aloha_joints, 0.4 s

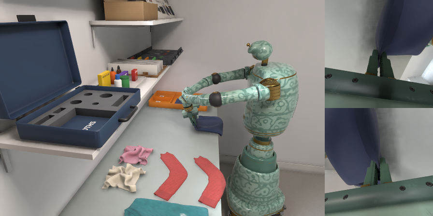R joints 86 6 -97 54 135 -105 -11, 509 -41 857, -34 6 -94, 94 2 -34, 7. L joints 87 13 -100 60 137 -104 -11, 508 87 860, -35 -6 -94, -94 -1 35, 7. Torso joints 316. Base. Camera 432 1607 1606, 19 -91 -38, -98 -20 0
[1.525, 0.232, -1.739, 1.050, 2.391, -1.820, -0.186, 0.06, 1.494, 0.102, -1.697, 0.937, 2.358, -1.835, -0.190, 0.07, 0.316, 0.000, 0.000, 0.000]

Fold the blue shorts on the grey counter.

[1.503, 0.198, -1.734, 0.987, 2.379, -1.819, -0.214, 0.05, 1.474, 0.090, -1.692, 0.889, 2.345, -1.833, -0.226, 0.04, 0.316, 0.000, 0.000, 0.000]
